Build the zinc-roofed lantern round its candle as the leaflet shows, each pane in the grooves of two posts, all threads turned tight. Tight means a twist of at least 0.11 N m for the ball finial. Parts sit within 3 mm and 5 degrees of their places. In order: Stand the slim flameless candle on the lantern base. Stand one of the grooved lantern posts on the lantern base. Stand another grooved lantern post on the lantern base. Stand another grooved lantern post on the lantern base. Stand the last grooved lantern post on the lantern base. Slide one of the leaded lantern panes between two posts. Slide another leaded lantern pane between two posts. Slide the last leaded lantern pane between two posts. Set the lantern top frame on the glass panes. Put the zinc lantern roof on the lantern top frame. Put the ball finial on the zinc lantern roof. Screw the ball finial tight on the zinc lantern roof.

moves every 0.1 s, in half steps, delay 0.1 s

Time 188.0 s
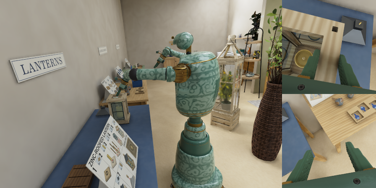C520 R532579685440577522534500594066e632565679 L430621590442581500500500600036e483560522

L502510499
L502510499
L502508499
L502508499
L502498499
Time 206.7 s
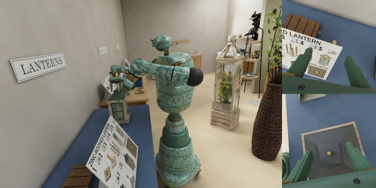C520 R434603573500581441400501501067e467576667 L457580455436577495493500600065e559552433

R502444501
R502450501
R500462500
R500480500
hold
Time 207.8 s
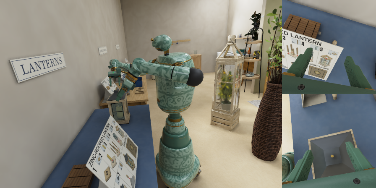C520 R433591571500581441400501501067e466570664 L457579453436577495493500600065e558552431

B508532491
B510539489
B512546488
B513551486
B514556485
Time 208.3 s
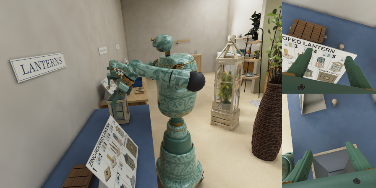C520 R433591555498581441400501505067e468570649 L452580437436577498497500600065e553552413

B515560483
B517564482
B518566482
B518568482
B518569481
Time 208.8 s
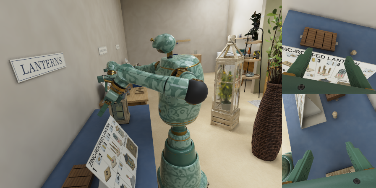C520 R431591529494581441401501511067e472570621 L443580410436577502503500600065e543552381

B518569481
B518568481
B517567482
B516564483
B515560483
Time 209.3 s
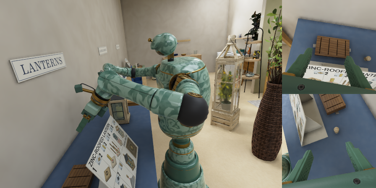C520 R428591501490581442402501518067e475570590 L431580381436577506510500600065e529552346

B515556484
B514552486
B512546488
B510539489
B508533491
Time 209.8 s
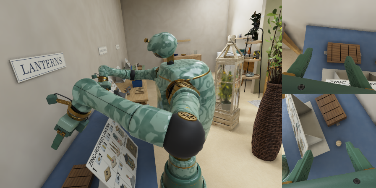C520 R423591480487581443403501523067e475570566 L420580360437577510515500599065e516552318

B506526493
B504518495
B503511497
hold
hold
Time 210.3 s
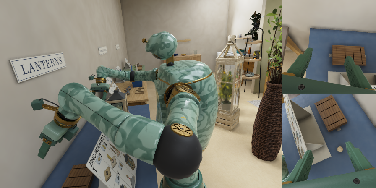C520 R422591472486581443403501525067e475570555 L416580352437577511517500599065e510552307

hold
hold
hold
hold
hold
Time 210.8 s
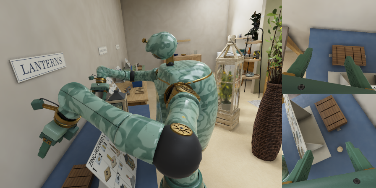C520 R422591472486581443403501525067e475570555 L416580352437577511517500599065e509552306

R498522496506500499500
R493548491512500497497
R487576485520500496500
R483592482525500494500
R484604480529500495500
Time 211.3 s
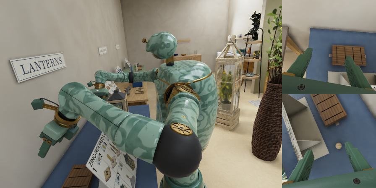C520 R420603470489587452403501525064e472571552 L416580352437577511517500599065e509552307

R483606482529500495500
R483608482529502495500
R483608482529502493497
R482606480531500493500
R482604480531500495500
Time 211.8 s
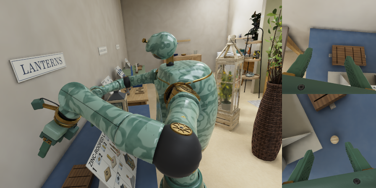C520 R415632466495597475403502525064e464576537 L416580352437577511517500599065e509552307

R483602482528500496500
R485594485526500496500
R487574487520500498500
R491550489514500499500
R494526495508500499500
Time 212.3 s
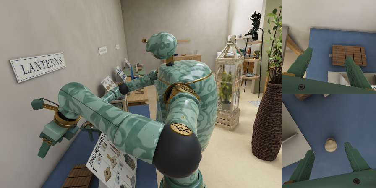C520 R411655461500600497403501525061e458583517 L416580352437577511517500599065e509552307

hold
hold
hold
R507514513
R512530523
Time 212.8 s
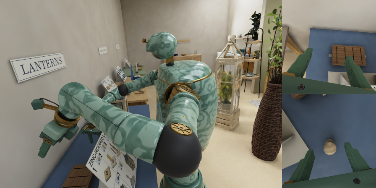C520 R411657461501600500403501525061e458584513 L416580352437577511517500599065e509552307

R512544527
R508548523498500500500
R505548514
R503544506
R502538500
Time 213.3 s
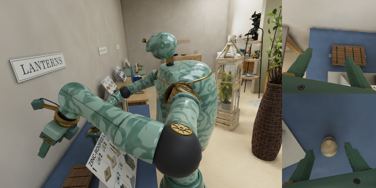C520 R413669466501600499403501525061e460589516 L416580352437577511517500599065e509552307

R502532500
R500518500
hold
R500500500
R500500500500500500460
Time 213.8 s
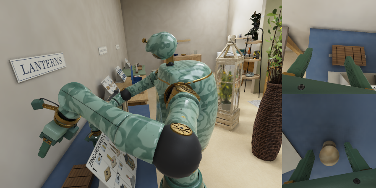C520 R413675466501600499403501525061e461593514 L416580352437577511517500599065e509552307

R500500500500500500460
R500498500500500500460
R502498500500500500490
R500498500500500500490
R500498500500500500490
hold
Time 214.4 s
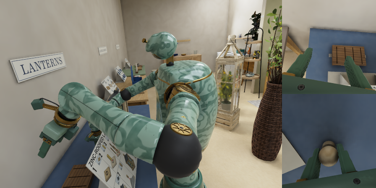C520 R413675466501600499403501525032e461593513 L416580352437577511517500599065e509552307

hold
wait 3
R502478500
R502454502
R505428514500504500500e494468540
R507416529500508500500
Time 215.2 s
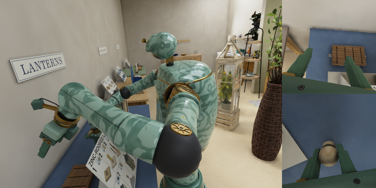C520 R413669467501600499403501525032e461591515 L416580352437577511517500599065e509552307

R512414549500512500500
R516418568500514498500
R517422578500516498500
R517422578500518498500
R517424578500518498500
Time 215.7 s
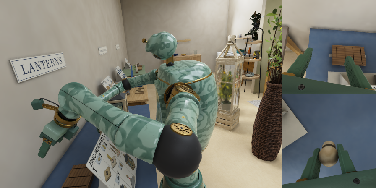C520 R416647482500600499407500537032e463579534 L416580352437577511517500599065e509552307

R519424580500518498500
R519424580500518498500
R519422580500518498500
R517422580500516498500
R517422580500516498500
